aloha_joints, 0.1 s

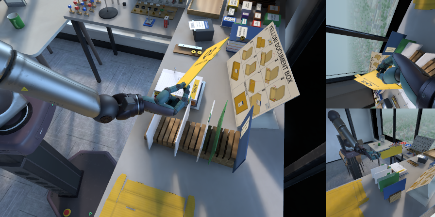R joints 30 31 29 120 -30 -42 126, 621 67 383, 63 77 14, 68 -46 -57, 0, tips 15 42 124, 23 54 125, 6 54 125, -9 41 58, -20 38 54. Torso joints 891. Base. Camera 589 -329 882, -4 54 -84, 100 5 -2
[0.527, 0.543, 0.505, 2.100, -0.531, -0.735, 2.197, 0.00, 0.015, 0.042, 0.124, 0.023, 0.054, 0.125, 0.006, 0.054, 0.125, -0.009, 0.041, 0.058, -0.020, 0.038, 0.054, 0.891, 0.000, 0.000, 0.000]

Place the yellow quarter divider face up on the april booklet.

[0.371, 0.507, 0.524, 2.163, -0.155, -0.694, 2.162, 0.00, 0.020, 0.079, 0.102, 0.019, 0.036, 0.116, 0.004, 0.035, 0.114, -0.010, 0.041, 0.057, -0.019, 0.038, 0.054, 0.891, 0.000, 0.000, 0.000]
